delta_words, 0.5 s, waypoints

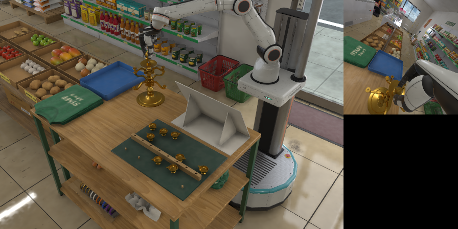R -150 872 1715, 0 100 -1, -54 1 84, 14, tips 22 41 177, 22 89 178, 9 64 89, -14 60 80, -31 60 72. Base. Camera 2041, -1 61 79, 100 1 0

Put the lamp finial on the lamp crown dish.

R right 1 away 50 tipaway 0 close 14t501514497i502487496m500500500r499500501l501500500 B500500500
